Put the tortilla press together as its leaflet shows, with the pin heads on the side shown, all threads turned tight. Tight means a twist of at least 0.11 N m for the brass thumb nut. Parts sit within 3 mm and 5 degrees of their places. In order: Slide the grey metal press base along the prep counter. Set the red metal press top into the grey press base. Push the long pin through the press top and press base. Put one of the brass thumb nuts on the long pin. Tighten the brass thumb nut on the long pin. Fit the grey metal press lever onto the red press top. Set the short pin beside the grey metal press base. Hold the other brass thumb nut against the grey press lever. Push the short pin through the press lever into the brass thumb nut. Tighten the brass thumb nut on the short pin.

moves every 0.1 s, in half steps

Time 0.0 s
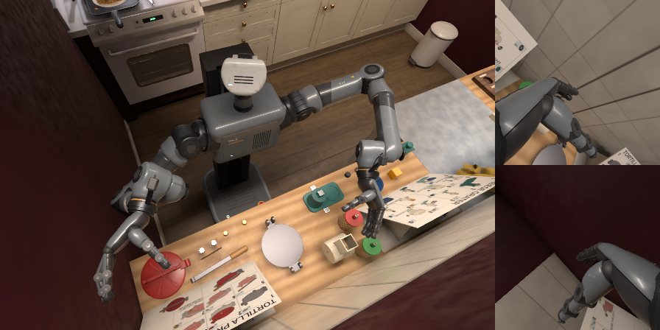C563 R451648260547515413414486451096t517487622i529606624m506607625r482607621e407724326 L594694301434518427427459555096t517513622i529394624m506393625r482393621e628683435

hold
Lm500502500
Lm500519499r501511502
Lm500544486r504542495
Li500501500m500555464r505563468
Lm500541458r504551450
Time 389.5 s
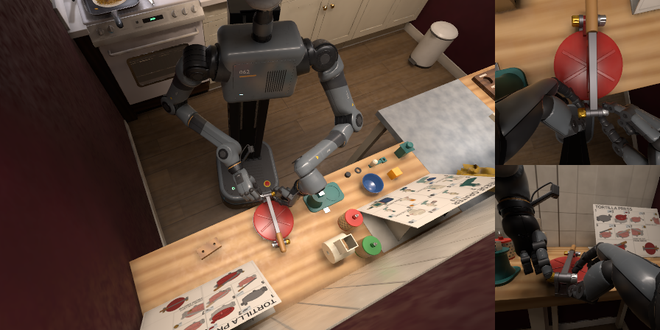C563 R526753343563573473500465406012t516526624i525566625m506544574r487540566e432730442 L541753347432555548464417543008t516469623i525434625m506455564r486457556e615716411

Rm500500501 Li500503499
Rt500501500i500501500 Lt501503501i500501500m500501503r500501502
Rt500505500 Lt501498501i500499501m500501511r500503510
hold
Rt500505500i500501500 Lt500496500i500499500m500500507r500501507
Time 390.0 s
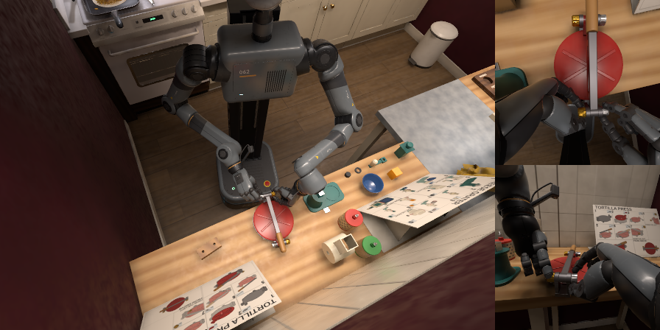C563 R526753343564572473499465406009t516530624i525567625m506544575r487540566e432730443 L541753347432555548464418543007t517469624i525433625m506456573r487460564e615716410

Rt500505500 Lt500495500
Rt500505500
Rt500505500 Lt500496500
Rt501502499i500498500 Lt500498499i500504499
R500500500t501506497i499493498m500500498r500500499 Lt501493497i499510497m500500498r500500498
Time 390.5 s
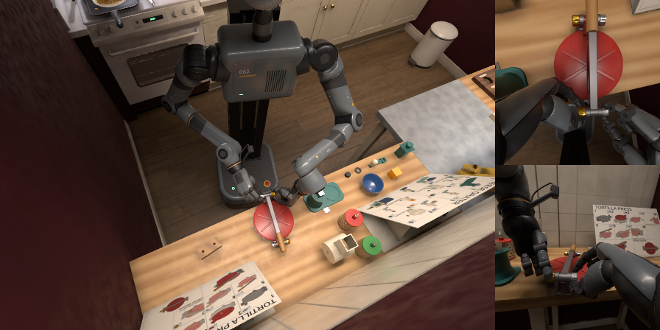C563 R526753343564572473499465406005t516535624i525568625m506544575r487540566e432730443 L541753347432555548464418543004t517464624i525432625m506456575r487460567e615716411

Rt501510496i499490497m500500497r500500497 Lt501488496i499514496m500500497r500500497
Rt501507498i500493499m500500497 Lt501488496m500500497r500500497
R501496494518500504500t501507498m500500497r500500497 L501500502481500494500t502488496m500500497r500500497
R501494492550500513500m500500497r500500497 L501498504450500487500t502488496i499512497m500500497r500500497
R502498489573500518500t502509497i500495498m500500497r500500497 L499496506428500481500t503487495i499513496m500500497r500500497
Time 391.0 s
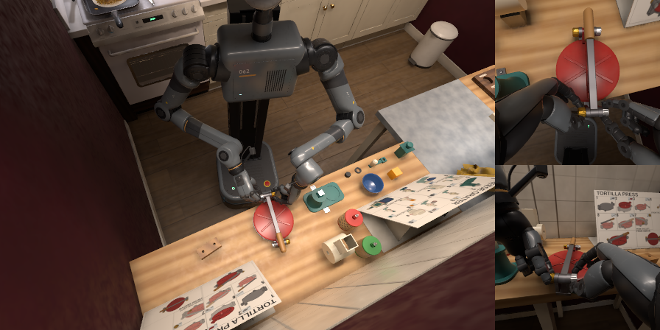C563 R526753342560579490500488401004t516534623i525564625m506544570r487540562e427728431 L540753347436569533459433562002t516464623i525435625m506456570r487460562e618717415

R502500489582500523500t502512497i500494498m500500497r500500497 L499496508420500480500t503486495m500500497r500500497e539504573
R502500489584498525500t502514496i499492498m500500497r500500497e530482363 L500498510416502481500t503485495i499513496m500500497r500500497
R502500489582498523500t502516495i499491497m500500497 L499500508420502483500m500500497
R503500490580498523500t502517494i499490497m500500497r500501498 L499500508422500483500e503520580
R502500489577498523500m500500497 L499500508424500482500m500499497r500499499
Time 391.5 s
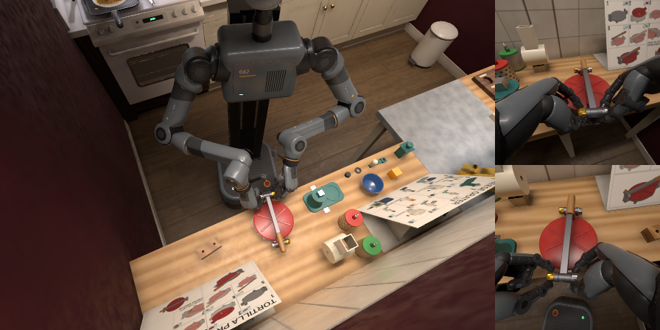C563 R526753342546577545496552415002t515535623i525564624m506544566r487541558e434723397 L540754347448583480453492588002t516465623i525436624m506456566r487460558e624720435

R500502487576498521500t503515495m500501498r500501499 L499502508426500481500e486520575
R500500490560500517500r500501499 L498502507439500485500
R500502497532500509500 L498502504468502494500t503483494r500499499
Rt504514496i499490497r500501499
R500502503501498502500t505511497i500493498r500501500
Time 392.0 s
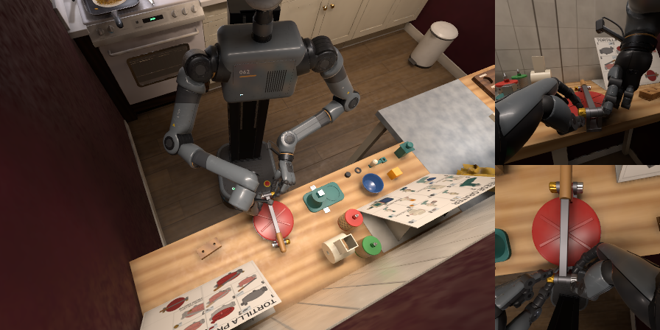C563 R526752341539557572489581443004t514535623i525565624m506545564r486542556e445719384 L540754348456573448455532583003t516465623i525436625m506455563r487458557e621723447

R500502503t505506498i500498499m500500502r500500502
Rm500499503r500499503
R500502503500500500500t502504499i500498500m500500501r500499501 Lt502491497i500507498
R500502503497500500500t499501500i500499500m500500498r500500498 L500498500503500500500t500499500i500501500
R501500504484500495500t499499500i500501500r500501498 L502496496518500504500t500501500i500499500
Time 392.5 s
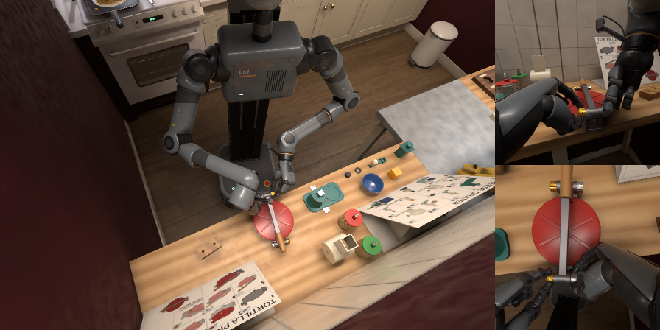C563 R525753341538558572489580442005t516534623i525565624m506545565r487542558e445719384 L540754348456574449455532584004t516465623i525435625m506455563r487458557e621723446

R499498506457500489500t499499500 L504494492544498512500t500501500i500499500e511490464
R497498510438500484500t499498500i500502500 L504494492562498516500t500501500i500498500e513486443
R497498512428500481500 L502496493570500517500t501501499i501497500e504490435
R498498511426500481500t500499500i500500501 L501498492575502517500i500498500
R498498511422500479500t501497500i500498500m500500502r500499502 L501500492579502519500i500501500
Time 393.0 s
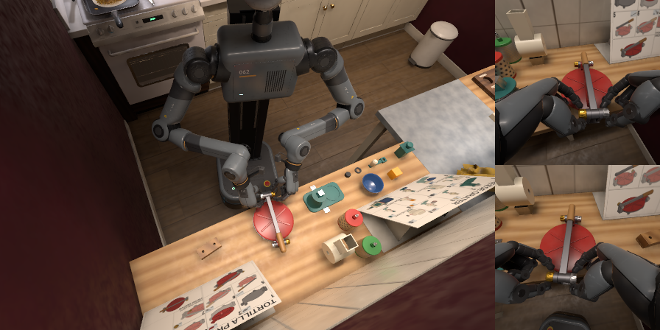C563 R525753342549583527498532405008t514531624i525567625m506544563r486543557e430723402 L541754347444583498454471584009t516469623i525432625m506455563r487458557e623721432

R498500511418500477500t502495500i500498500m500500506r500499505 L503502490583500521500i500502500
R498502511418500477500i500499500r500498506 L501502492584500519500i500502500
R500502513420500477500m500500506r500499506 L501502492582500519500t500503500m500501503r500501502
R501506514434498482500t501499500i500501500m500500505r500499505 L502502493566500515500t500504500m500501506r500501505
R501508512463498490500m500500505 L500502497536500508500
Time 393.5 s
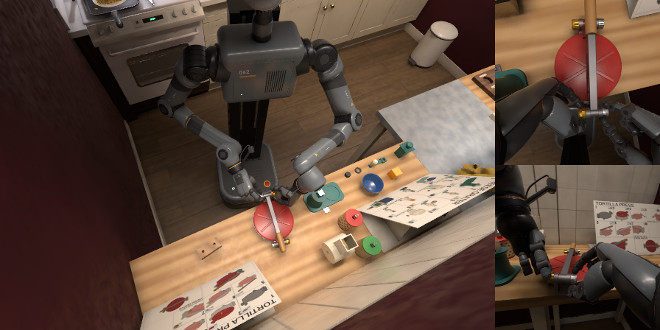C563 R525753343563573475500467406012t516526624i525566625m506544572r487540565e429729438 L541753347432556547464418545011t516472623i525434625m506456568r487459560e615718412

hold
Rr500500501
L500500500500500500500
hold
hold
hold
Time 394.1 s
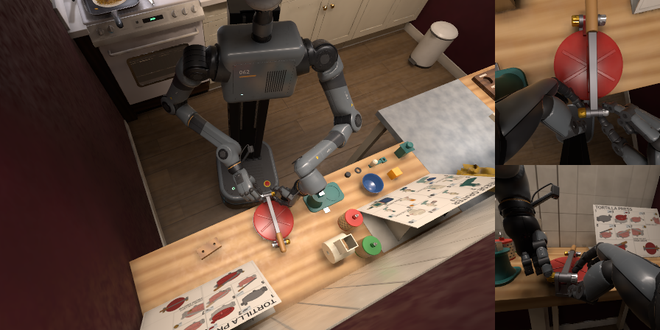C563 R526753343564572473500465406013t517526624i525567625m506544575r487540567e432730442 L541753347432555548464417543012t516473623i525434625m506456569r487459562e614717411

hold
L498502501
hold
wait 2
Rt500504500i500497500 Lt501496501m500500506r500501505
Rt500505500i500496500 Li500499500
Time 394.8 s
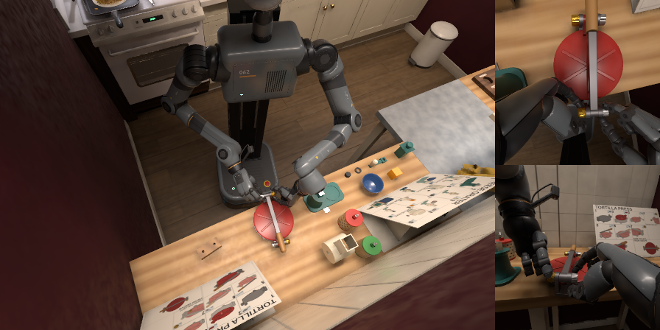C563 R526753343564572473499465406012t517527624i525567625m506544575r487540567e432730442 L541754347432555548464417543011t516473623i525434625m506456571r487459563e614717411

Ri500499500 Lt501496500i500499500
Rt500504500i500501500 Lt500495500i500501500
Rt500504500i500502500 Lt500495500i500501500
Rt500504500 Lt500496500i500501500
Rt500504500 Lt500495500i500499500
